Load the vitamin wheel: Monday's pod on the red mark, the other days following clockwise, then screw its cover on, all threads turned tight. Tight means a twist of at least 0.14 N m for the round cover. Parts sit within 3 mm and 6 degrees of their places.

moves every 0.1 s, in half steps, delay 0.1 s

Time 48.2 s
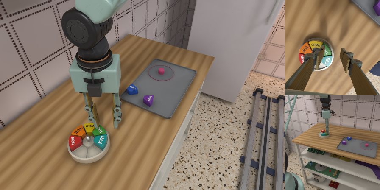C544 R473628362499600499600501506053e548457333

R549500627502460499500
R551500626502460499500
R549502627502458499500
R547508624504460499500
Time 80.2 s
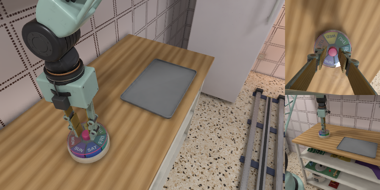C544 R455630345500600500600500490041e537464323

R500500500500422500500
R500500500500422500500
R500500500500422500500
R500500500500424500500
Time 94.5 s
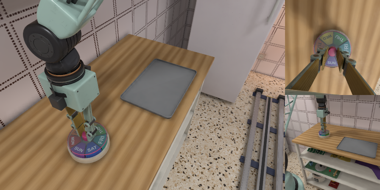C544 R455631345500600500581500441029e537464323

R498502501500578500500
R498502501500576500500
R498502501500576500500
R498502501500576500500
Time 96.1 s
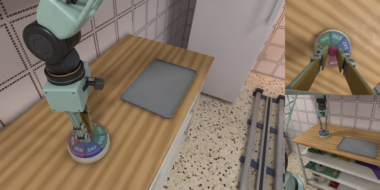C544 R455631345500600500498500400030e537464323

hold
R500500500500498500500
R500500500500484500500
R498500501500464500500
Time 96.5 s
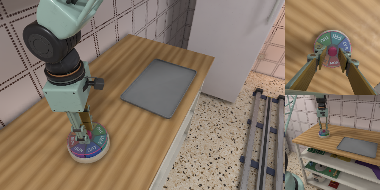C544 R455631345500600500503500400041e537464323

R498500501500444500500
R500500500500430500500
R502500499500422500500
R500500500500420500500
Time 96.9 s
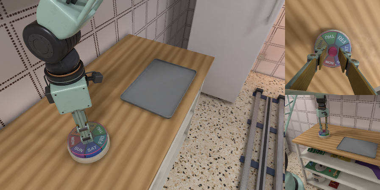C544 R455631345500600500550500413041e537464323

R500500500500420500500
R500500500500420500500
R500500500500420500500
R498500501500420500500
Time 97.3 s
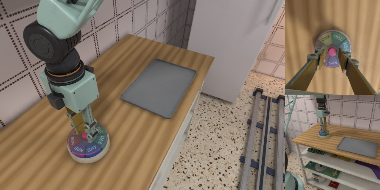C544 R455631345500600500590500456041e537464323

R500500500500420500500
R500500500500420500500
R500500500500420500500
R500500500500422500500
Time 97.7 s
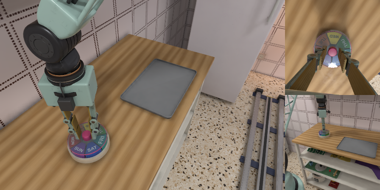C544 R455631345500600500599500515041e537464323

R500500500500422500500
R500500500500420500500
R500500500500420500500
R500500500500420500500
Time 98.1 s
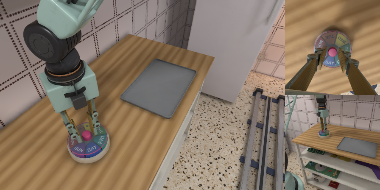C544 R455631345500600500573500568041e537464323

R500500500500420500500
R500500500500420500500
R500500500500420500500
R500500500500422500500
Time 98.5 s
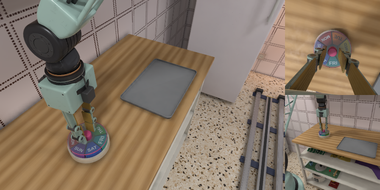C544 R455631345500600500522500597041e537465323

R500500500502422499500
R500500500500420500500
R499500498500420500500
R500500500500422500500
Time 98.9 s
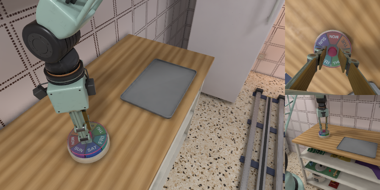C544 R455631345500600500464500593041e537465323

R502500499500432500500
R500500500500446500460
R500500500500468500500
hold
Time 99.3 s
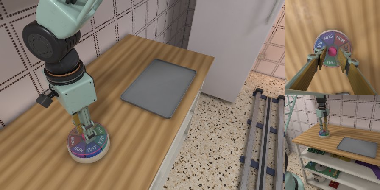C544 R455631345500600500430500571030e537465323

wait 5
R501500502
hold
hold
R501500502500518500500
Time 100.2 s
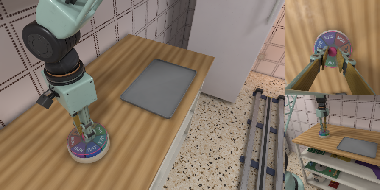C544 R455631345500600500430500571029e537465323

R501500502500538500500
R501500502500556500500
R501502502500568500500
R501502502500576500500
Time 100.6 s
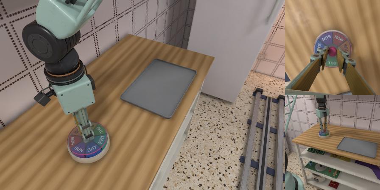C544 R455631345500600500455500589029e537465323

R501502502500576500500
R503502500500576500500
R503504500500576500500
R503504500500576500500
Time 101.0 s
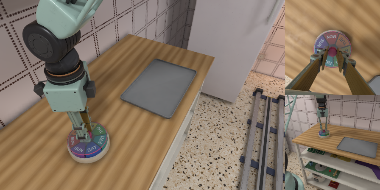C544 R455631345500600500510500600029e537465323

R503504500500576500500
R503504500500576500500
R503504500500576500500
R503504500500576500500
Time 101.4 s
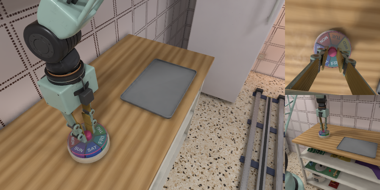C544 R455631345500600500561500579029e537464323

R502504499500576500500
R502504499499578498500
R502504499499578498500
R502504499500576500500
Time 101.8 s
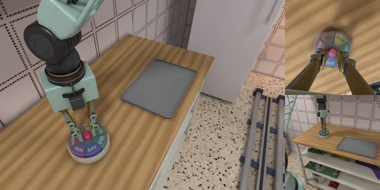C544 R455631345500600500594500533029e537465323

R502504499500576500500
R500504500500576500500
R500504500500576500500
R500504500500576500500
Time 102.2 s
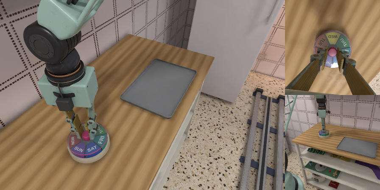C544 R455631345500600500598500478029e537465323

R500504500500576500500
R500504500498568501500
R500504500498558501500
R500504500500548500500
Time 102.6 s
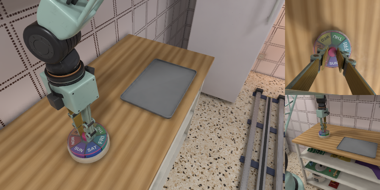C544 R455631345500600500573500432029e537464323

R500504500500542500500
R500504500500534500500
R500504500500526500500
R500504500500524500500
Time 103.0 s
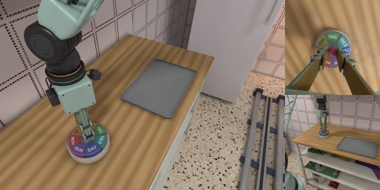C544 R455631345500600500551500414029e537464323

R500504500500524500500
R500504500500524500500
R500504500500524500500
R498504501500518500500
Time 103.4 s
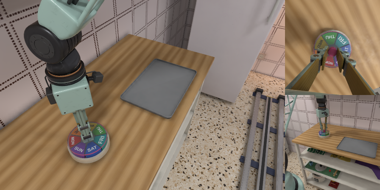C544 R455631345500600500536500407029e537464323

R498504501500512500500
R500500500500498500500
hold
hold
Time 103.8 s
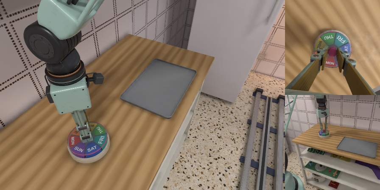C544 R455631345500600500532500405029e537464323

hold
hold
R500500500500498500517
hold
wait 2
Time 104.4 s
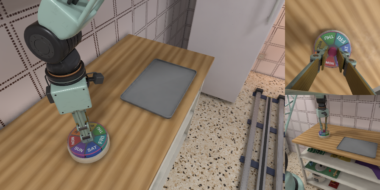C544 R455631345500600500533500405042e537464323

hold
hold
R500496500
R500484500
R500468500500500500510
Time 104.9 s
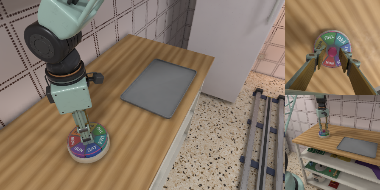C544 R455631345500600500533500406046e538464323

R500446500
R500434500
R500424500
R500430500
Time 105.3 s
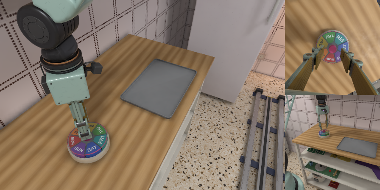C544 R455619345499600500533501406056e544457321

R500448500
R500470500
R500488500
hold
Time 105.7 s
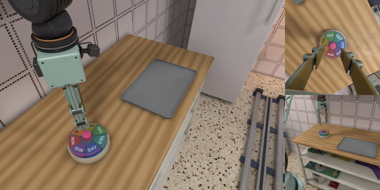C544 R455609345499600500533500406056e547453320

hold
hold
hold
hold
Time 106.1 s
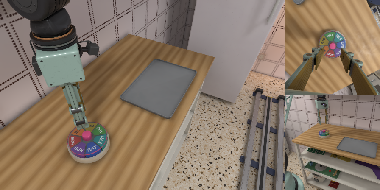C544 R455609345500600500533500406056e547453320

hold
hold
hold
hold
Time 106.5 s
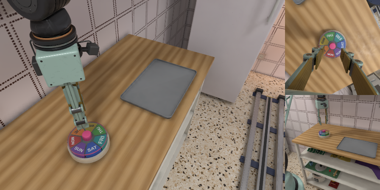C544 R455609345500600500533500406056e547454320

hold
hold
hold
hold
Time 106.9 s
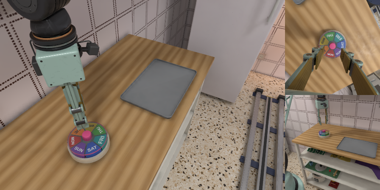C544 R455609345500600500533500406056e547454320

done
